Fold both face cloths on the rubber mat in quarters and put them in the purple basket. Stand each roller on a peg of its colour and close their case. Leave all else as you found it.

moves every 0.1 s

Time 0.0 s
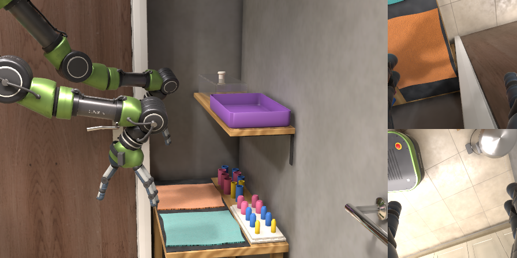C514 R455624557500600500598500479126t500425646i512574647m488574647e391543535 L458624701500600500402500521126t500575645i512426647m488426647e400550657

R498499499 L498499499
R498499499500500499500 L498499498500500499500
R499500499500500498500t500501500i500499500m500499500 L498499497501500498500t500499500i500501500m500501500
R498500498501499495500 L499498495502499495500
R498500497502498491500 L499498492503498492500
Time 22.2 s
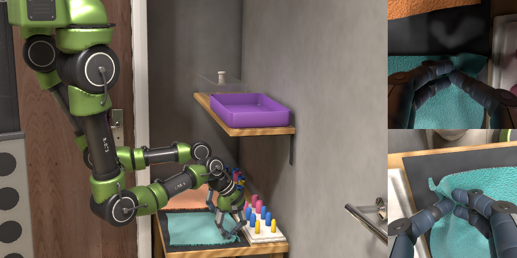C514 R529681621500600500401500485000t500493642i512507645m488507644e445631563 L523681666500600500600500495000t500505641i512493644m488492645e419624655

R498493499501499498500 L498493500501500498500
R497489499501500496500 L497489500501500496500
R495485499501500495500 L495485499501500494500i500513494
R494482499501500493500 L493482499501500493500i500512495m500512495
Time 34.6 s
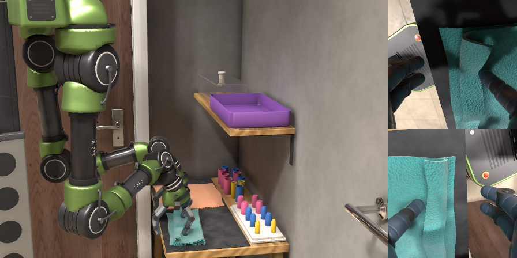C514 R481677620487599498402486484070t500456646i512543647m488543647e428632545 L479677656487599497599513490069t500544645i512458646m488458647e384632651

R490499498 L490500499
R491500498 L491500499
R492500498 L493499499
L495499499
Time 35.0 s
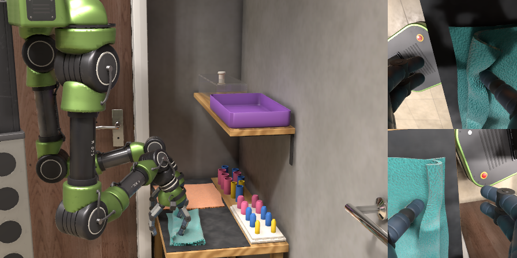C514 R478677620487599498402486484070t500456646i512543647m488543647e428632543 L476677656487599497599513490069t500544645i512458646m488458647e381633650

R497500499
R498500500 L498500499
hold
hold
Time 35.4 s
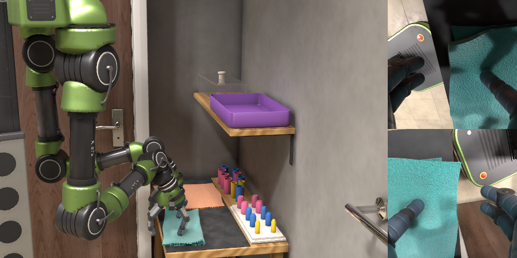C514 R477677620486599498402486484070t500456646i512543647m488543647e428632542 L475677655487599497599513490069t500544645i512458646m488458647e381633650

hold
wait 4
R499501500
R500502500
hold
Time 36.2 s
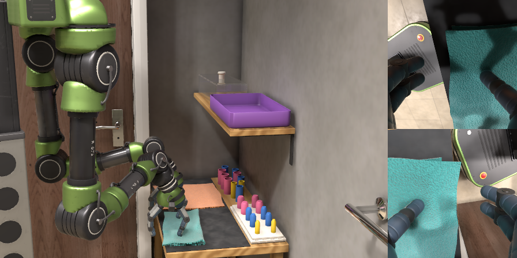C514 R477678620486599498402486484070t500456646i512543647m488543647e428632542 L475677655487599497599513490069t500544645i512458646m488458647e381633650

R502500499
R503500499
R505500499
R506500500
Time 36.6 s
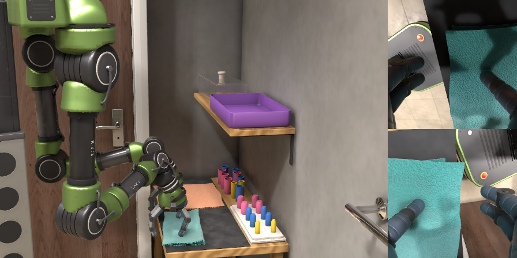C514 R479678620486599498402486484069t500456646i512543647m488543647e428632543 L475677655487599497599513490069t500544645i512458646m488458647e381633650

R506499500
R506499500
R506500499
R505500499
